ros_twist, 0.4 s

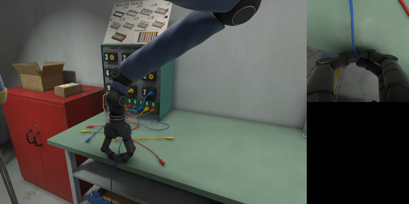R 475 -215 2, -4 -1 -100, 29 -96 0, 0, tips 0 -9 158, 15 4 159, -15 6 160. Base. Camera -42 -608 464, 86 40 -31, 42 -91 1

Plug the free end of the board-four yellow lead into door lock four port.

twist: {linear: {x: -0.001, y: 0.002, z: 0.031}, angular: {x: 0.00, y: 0.00, z: 0.00}}
gripper: {position: 0.000}
thumb: {thumb_x: 0.000, thumb_y: 0.000, thumb_z: 0.000}
index: {index_x: 0.000, index_y: 0.000, index_z: 0.000}
middle: {middle_x: 0.000, middle_y: 0.000, middle_z: 0.000}
cmd_vel: {linear: {x: 0.000, y: 0.000}, angular: {z: 0.000}}
